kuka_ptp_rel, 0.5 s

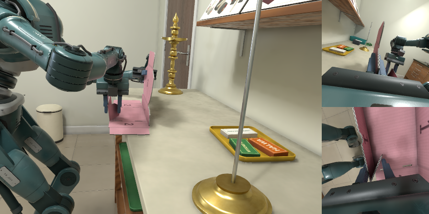R joints 63 46 -77 123 75 -80 -15, 355 -102 838, 0 26 -97, 100 -2 0, 36. L joints 34 25 -31 79 133 -67 -79, 501 41 962, -1 -99 17, -99 3 10, 2. Torso joints 350. Base. Camera 337 -1023 1096, 21 94 -25, 98 -20 6

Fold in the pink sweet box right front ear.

R: PTP_REL {A1 -0.09, A2 0.12, A3 -0.04, A4 0.15, A5 -0.18, A6 0.11, A7 0.08}
R: GRIP(27.8)
L: GRIP(0.0)
